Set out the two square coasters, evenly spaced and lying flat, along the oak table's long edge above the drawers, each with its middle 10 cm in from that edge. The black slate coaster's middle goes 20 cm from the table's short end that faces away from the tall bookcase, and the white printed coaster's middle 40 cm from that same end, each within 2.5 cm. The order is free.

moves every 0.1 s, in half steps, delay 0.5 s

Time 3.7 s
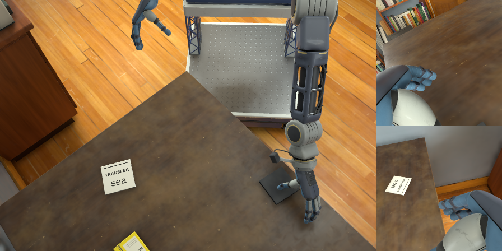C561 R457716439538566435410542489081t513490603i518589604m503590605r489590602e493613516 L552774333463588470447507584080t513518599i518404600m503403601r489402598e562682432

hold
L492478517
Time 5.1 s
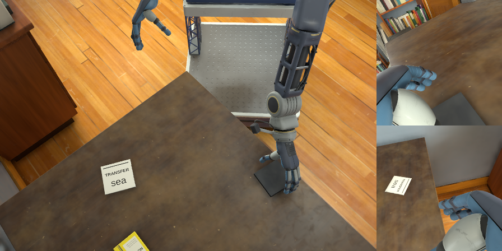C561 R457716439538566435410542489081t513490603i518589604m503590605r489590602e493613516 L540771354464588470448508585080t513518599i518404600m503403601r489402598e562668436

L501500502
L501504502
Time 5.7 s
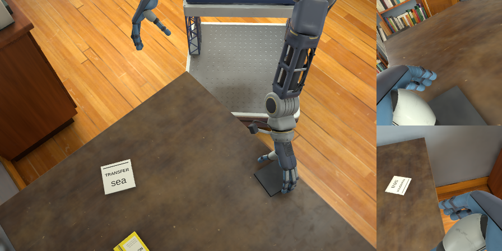C561 R457716439538566435410542489081t513490603i518589604m503590605r489590602e493613516 L540774355463588470448507585080t513518599i518404600m503403601r489402598e562669436

L501508502
L501508502
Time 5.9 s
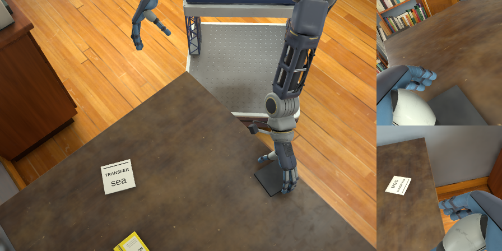C561 R457716439538566435410542489081t513490603i518589604m503590605r489590602e493613516 L540774355463588470448507585080t513518599i518404600m503403601r489402598e562670436

L501510502
L501510502
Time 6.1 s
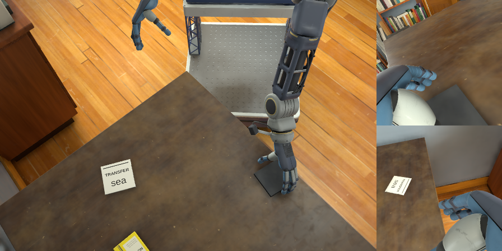C561 R457716439538566435410542489081t513490603i518589604m503590605r489590602e493613516 L540775355463588470448507585080t513518599i518404600m503403601r489402598e562670435

L501508502
L498508501
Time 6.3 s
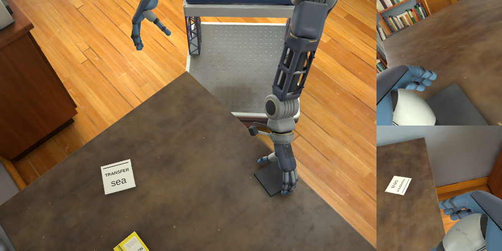C561 R457716439538566435410542489081t513490603i518589604m503590605r489590602e493613516 L540776355463588470448507585080t513518599i518404600m503403601r489402598e562671435

L499510503e507512496
L501510502
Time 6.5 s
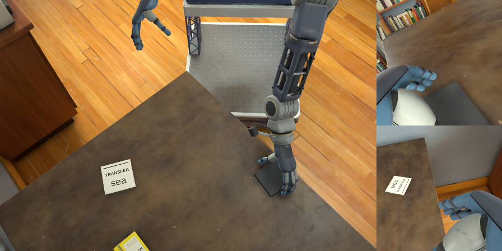C561 R457716439538566435410542489081t513490603i518589604m503590605r489590602e493613516 L540777355463588470448507585080t513518599i518404600m503403601r489402598e562672435

L501512502
L499496503
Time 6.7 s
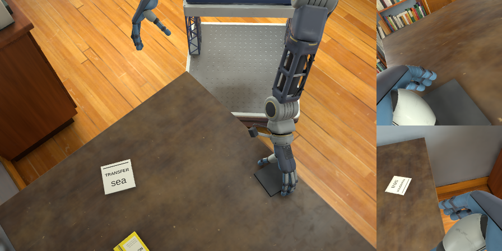C561 R457716439538566435410542489081t513490603i518589604m503590605r489590602e493613516 L540779355463588470448507585080t513518599i518404600m503403601r489402598e562673434

L498496504
Lt498498500r499501501
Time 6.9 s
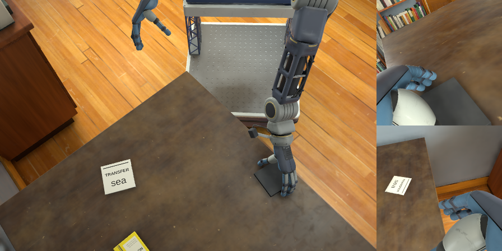C561 R457716439538566435410542489081t513490603i518589604m503590605r489590602e493613516 L540780354463588470448508585080t513518599i518404600m503403601r489402598e562674434

Lt499499500
hold
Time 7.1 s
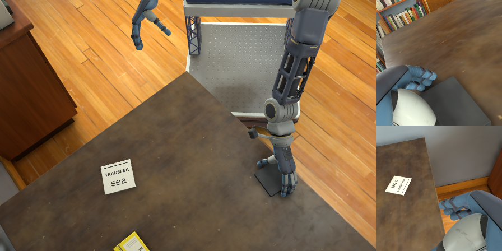C561 R457716439538566435410542489081t513490603i518589604m503590605r489590602e493613516 L540780354463588470448508585080t514519599i518404600m503403601r490402597e563675434

hold
L499498503
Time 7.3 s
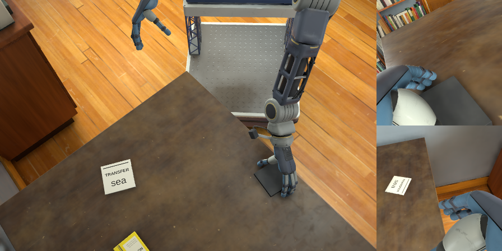C561 R457716439538566435410542489081t513490603i518589604m503590605r489590602e493613516 L540780354463588470448507585080t514519599i518404600m503403601r490402597e563675434

L499496503t500495503i500506503m500506503r500507503
Lr500506503
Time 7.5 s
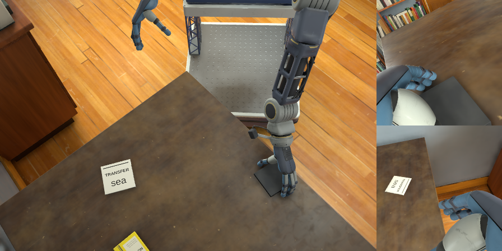C561 R457716439538566435410542489081t513490603i518589604m503590605r489590602e493613516 L540780354463588470448507585080t513518599i518404600m503403601r489402598e563675434

Li500505503m500506503r500506503
Lt500495502i500504502m500505502r500505503
Lt500494502i500505502m500505501r500506502
Lm500505500r500507502
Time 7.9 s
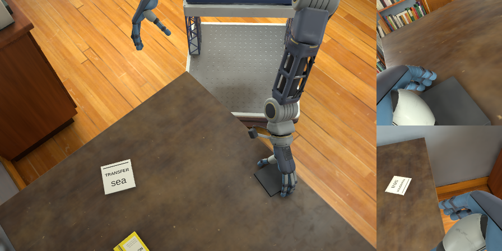C561 R457716439538566435410542489081t513490603i518589604m503590605r489590602e493613516 L540780354463588470448507585080t513518599i518404600m503403601r489402598e563675434

Lm500505500r500507501
Li500507500m500506500r499505501
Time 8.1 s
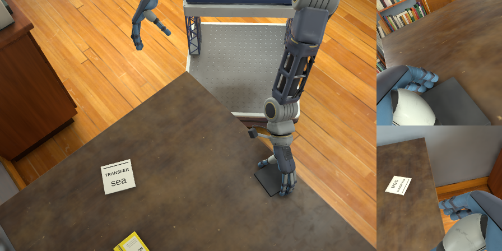C561 R457716439538566435410542489081t513490603i518589604m503590605r489590602e493613516 L540780354464588470448508585080t513515601i518409603m503408604r490405600e563674434

Lt499500500m500501500
Lt499502499i500505500r499508501
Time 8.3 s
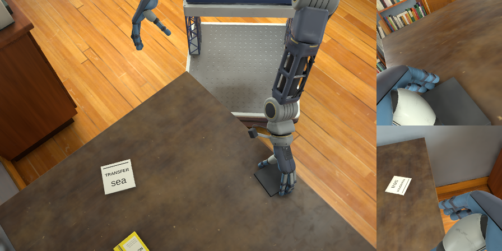C561 R457716439538566435410542489081t513490603i518589604m503590605r489590602e493613516 L540779354464588470448508585080t513513602i518411604m503411605r490406601e563674434

Lt500493502i500504500m500506500r499516501
Lt500487503i500507501m500508500
Lt500482504i500510501m500509500r499512501
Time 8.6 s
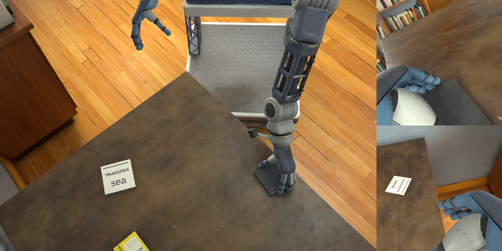C561 R457716439538566435410542489081t513490603i518589604m503590605r489590602e493613516 L540779354464588470448508585080t513511603i518413605m503414605r490409601e563674434

Lt500482504r499504501
Li500505501
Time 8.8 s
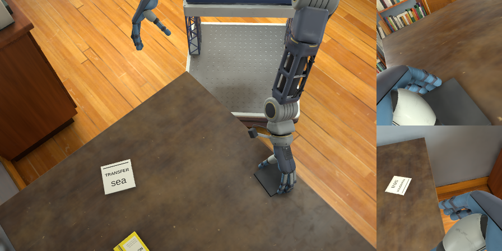C561 R457716439538566435410542489081t513490603i518589604m503590605r489590602e493613516 L540779354464588470448508585080t513511603i518418605m503415605r490410601e563674434

Lt499483503m501509500
hold
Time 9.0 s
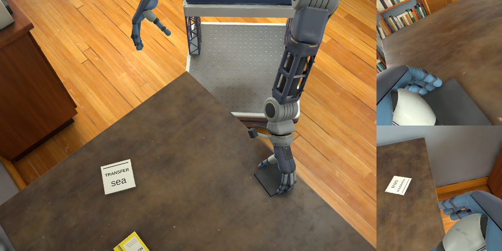C561 R457716439538566435410542489081t513490603i518589604m503590605r489590602e493613516 L540779354464588469448508585080t513511603i518419605m503416605r491413601e563674434

hold
hold
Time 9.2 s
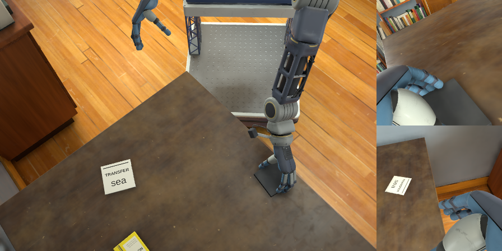C561 R457716439538566435410542489081t513490603i518589604m503590605r489590602e493613516 L540779354464588469448509585077t513510603i518423605m503416605r491416601e563674434

L497496507
L490490511
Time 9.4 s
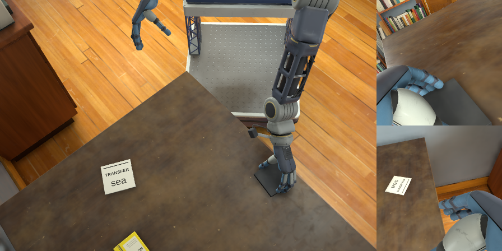C561 R457716439538566435410542489081t513490603i518589604m503590605r489590602e493613516 L540779354464588469448508585077t514509604i518423606m503416605r491416601e563674434

L479482520
L467476530500498500500
L452476544500496500500
L441480556500494500500t498484503
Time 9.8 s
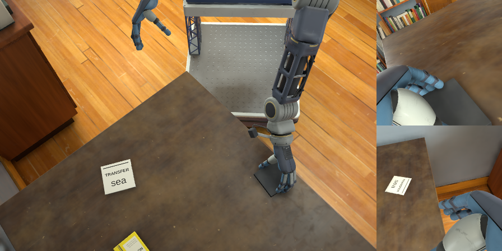C561 R457716439538566435410542489081t513490603i518589604m503590605r489590602e493613516 L540779354464588469448508585077t513509604i518423606m503416605r491416601e563674434

L437484561500494500500
L436488559500494500500
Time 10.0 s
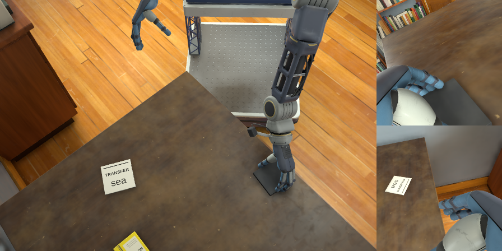C561 R457716439538566435410542489081t513490603i518589604m503590605r489590602e493613516 L539779356464588470448507585077t513509604i518423606m503416605r490416601e562673434

L436492559500494500500
L435494562500494500500
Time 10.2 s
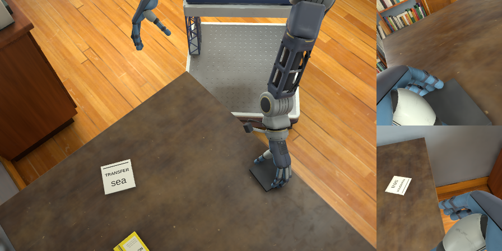C561 R457716439538566435410542489081t513490603i518589604m503590605r489590602e493613516 L535776359464588470448507585077t513509604i518423606m503416605r490416601e560670436

L435498562500494500500
L437498561500494500500
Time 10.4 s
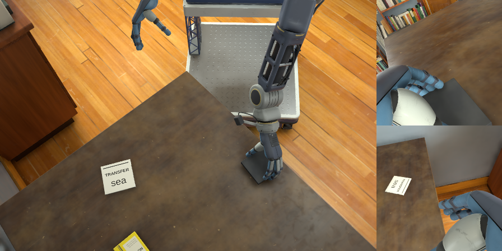C561 R457716439538566435410542489081t513490603i518589604m503590605r489590602e493613516 L529774365464588469446507584077t513509604i518423606m503416605r490416601e554667438

L437500561500496500500
L434502560500496500500
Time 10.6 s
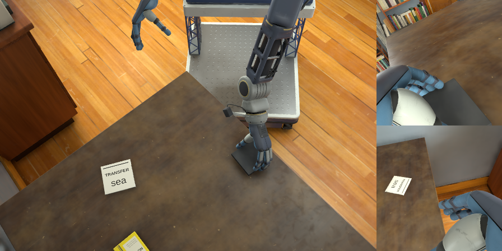C561 R457716439538566435410542489081t513490603i518589604m503590605r489590602e493613516 L522773371465588468444507582077t513509604i518423606m503416605r490416601e549664440

L434506560502494499500
L438508560502494499500
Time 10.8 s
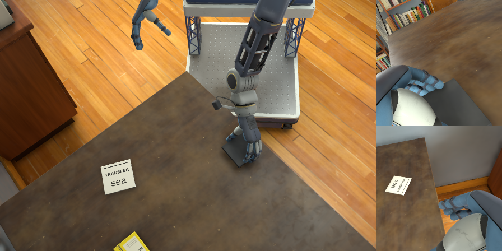C561 R457716439538566435410542489081t513490603i518589604m503590605r489590602e493613516 L515773378466588467442507581077t513509604i518423606m503416605r490416601e543663442

L448510552500496500500
L461512539
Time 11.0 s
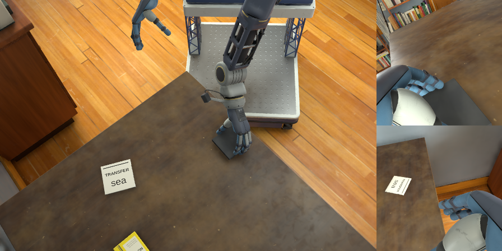C561 R457716439538566435410542489081t513490603i518589604m503590605r489590602e493613516 L508773384466588467440507580077t513509604i518423606m503416605r490416601e537662444

L474514526e484518501
L485514517
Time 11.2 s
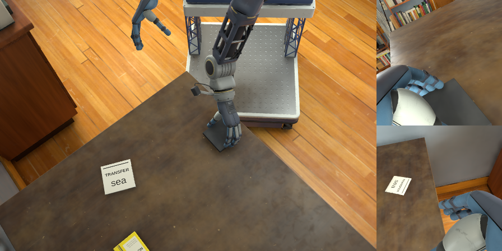C561 R457716439538566435410542489081t513490603i518589604m503590605r489590602e493613516 L501773391467588466439507579077t513509604i518423606m503416605r490416601e532662447

L494514509
L498510504t499488503i499503500m500507501r501503501
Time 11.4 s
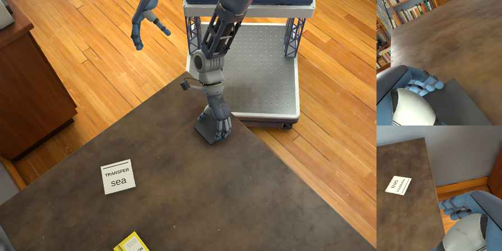C561 R457716439538566435410542489081t513490603i518589604m503590605r489590602e493613516 L494775397468588466437507577077t513509604i518423606m503416605r490416601e526663449

Lt500496501i500501500m500502500r500501500
L500502500t500501500i500499500m500499500r500499500
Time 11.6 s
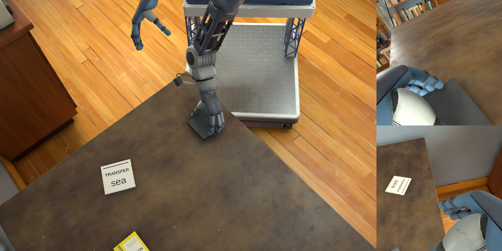C561 R457716439538566435410542489081t513490603i518589604m503590605r489590602e493613516 L489776402468588465436507577077t513509604i518423606m503416605r490416601e522665451

L500500500t500503499i500497500m500497500r499497500
Lt500504498i500497501m500495500r499495500
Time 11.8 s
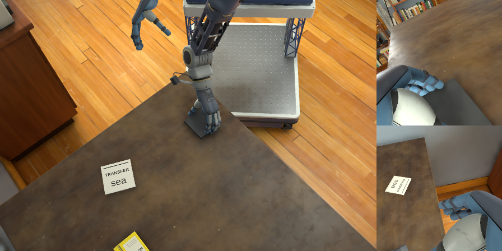C561 R457716439538566435410542489081t513490603i518589604m503590605r489590602e493613516 L487778403468588465436507577077t513509604i518423606m503416605r490416601e521667450

Lt499511494i500482494m500489496r499490497
Lt500507497i500480493m500491497r499488496
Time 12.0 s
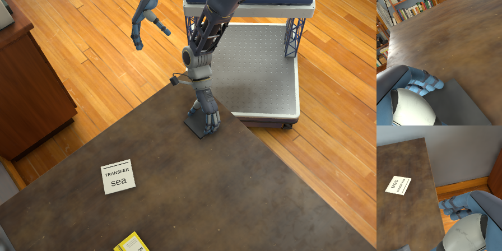C561 R457716439538566435410542489081t513490603i518589604m503590605r489590602e493613516 L487779404468588465436508577077t513510604i518423606m503416605r490416601e521668450

Lt500502499i500482492r500493498
L501496502t501498501i500496498r500498500
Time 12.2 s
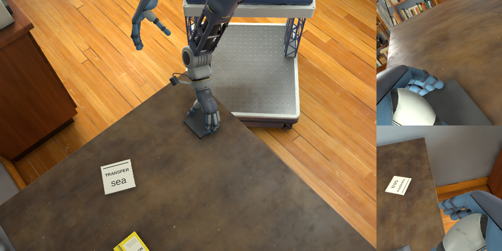C561 R457716439538566435410542489081t513490603i518589604m503590605r489590602e493613516 L487779404469588465436508577079t513511603i518423606m503415605r490415601e521668450

R499500498t500501500i500499500r500499500 L501494502i500503501
R489506483498492504500m500499500 L501484502t500498500
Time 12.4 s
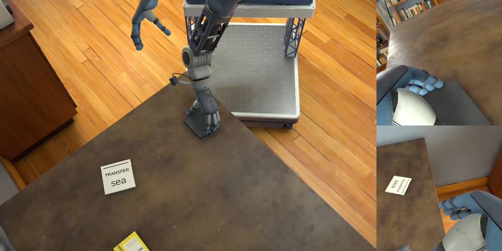C561 R457716439538566435410542489081t513490603i518589604m503590605r489590602e493613516 L487779404468588465437508577080t513512603i518420606m503413605r490413601e521668450

R478514462496484509500 L501472502r500501500
R466524439497476514500 L508456502
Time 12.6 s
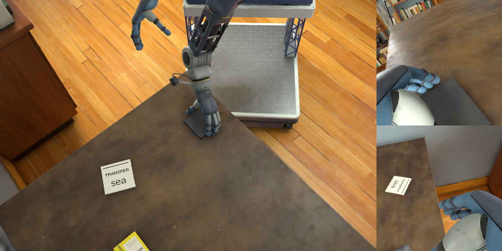C561 R457716439538566435410542489081t513490603i518589604m503590605r489590602e493613516 L487779404468588465437507577080t512519599i518407602m503406602r489405599e521668450

R458530422496470517500 L521444503
R453534418495468518500 L545432505
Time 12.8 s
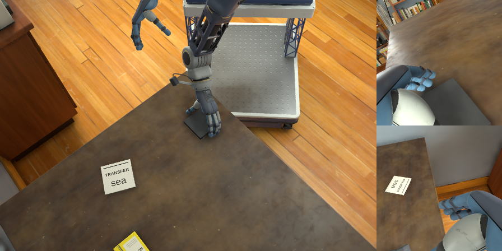C561 R457716439538566435410542489081t513490603i518589604m503590605r489590602e493613516 L487779404468588465437507577080t513518600i518401599m503404602r489403598e521668450

R453536418495466518500 L568426507
R453538418495466518500 L582428507
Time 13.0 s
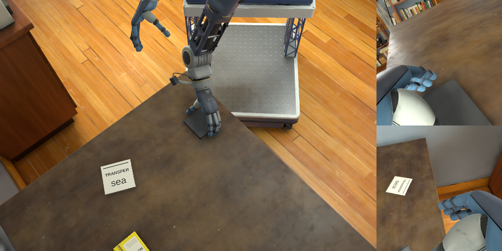C561 R456717437539566436410541487081t513491603i518588604m503589605r489589602e491614514 L487778404468588465437507577080t513517600i518404601m503404602r489403599e521667451

R455538417493468519500 L588436508500498500500
R456540419493468519500e442562435 L592442508
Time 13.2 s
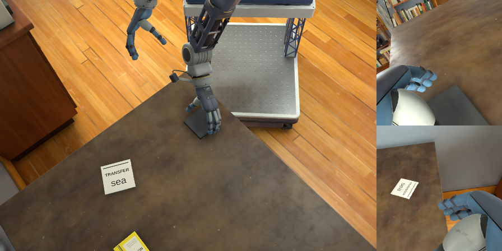C561 R453720431541567438409536479081t513491603i518588604m503589605r489589602e487616506 L488773404468588465437507577080t513516600i518405601m503404602r489404599e523663452

R457542421495468518500 L595446509
R457544421495468518500 L598450509
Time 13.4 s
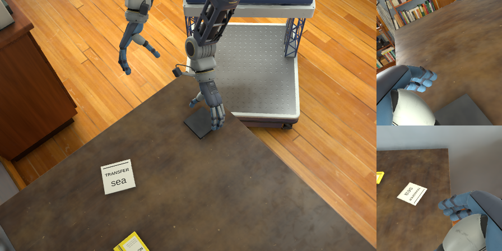C561 R448724422544569443411530467081t513491603i518588604m503589605r489589602e480620496 L492766404468588465437507577080t513516600i518405601m503404602r489404599e527656454

R457546421495468518500 L600454508
R459550424493468516500 L600456508
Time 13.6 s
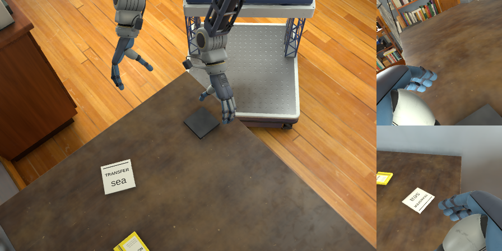C561 R442728413547571448414523454081t513491603i518588604m503589605r489589602e474626487 L501758404468588465437507577080t513516600i518405601m503404602r489404599e533648457

R460554426492468517500 L600456508
R463558429493468519500 L600456508
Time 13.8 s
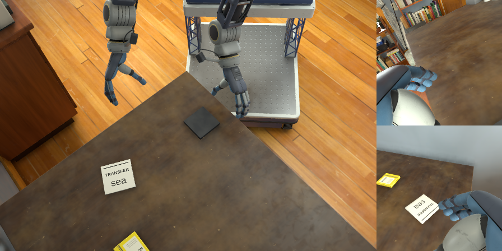C561 R438733404548573452419516444081t513491603i518588604m503589605r489589602e468632480 L511752405468588465436507576080t513516600i518405601m503404602r489404599e540641460

R465564432493468519500 L602458509
R468570438495468518500 L602462509
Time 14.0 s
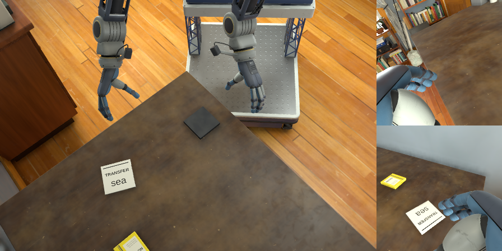C561 R433738395549576457426510434081t513491603i518588604m503589605r489589602e462640474 L522747406468588465436507577080t513516600i518405601m503404602r489404599e547635464

R470574445495470518500 L600464508
R480572461494476513500 L586468510
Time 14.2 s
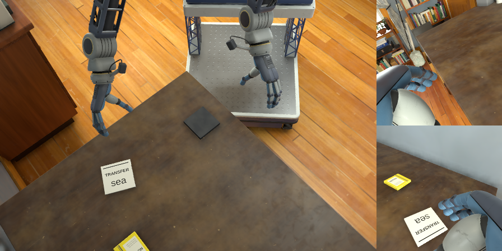C561 R428744386550578462434505425081t513491603i518588604m503589605r489589602e456649468 L532742406468588465436507576080t513516600i518405601m503404602r489404599e554630468

R488564477495486508500 L571472507
R494548490 L553480505
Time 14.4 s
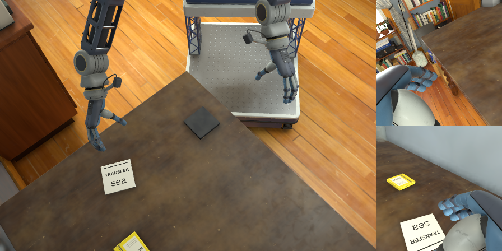C561 R424751379549580466444499417081t513491603i518588604m503589605r489589602e452660462 L543737407468588465436507576080t513516600i518405601m503404602r489404599e560625473

R498532497 L537486503
R499516498 L518492503
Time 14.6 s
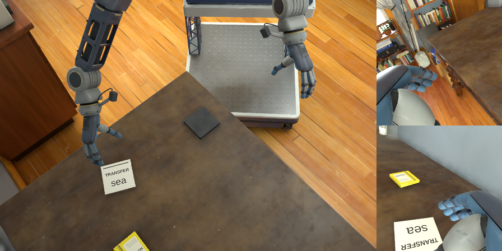C561 R420759372547583471456494411081t513491603i518588604m503589605r489589602e449673458 L555733408468588465436507576080t513516600i518405601m503404602r489404599e566622479

hold
R501498502 L501498502
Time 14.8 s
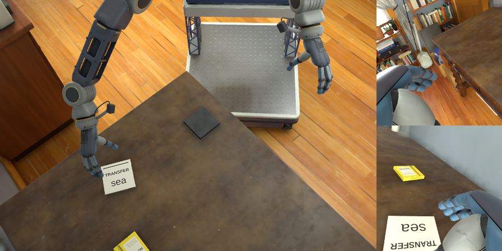C561 R417768367546585474465490407081t513491603i518588604m503589605r489589602e447686455 L564730409468588465436507577080t513516600i518405601m503404602r489404599e571620483

hold
hold
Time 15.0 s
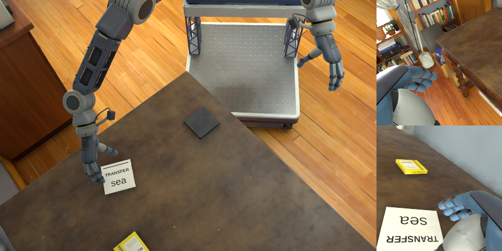C561 R417774366545585475468489406081t513491603i518588604m503589605r489589602e446694454 L570728409468588465436507577080t513516600i518405601m503404602r489404599e573619486

hold
hold
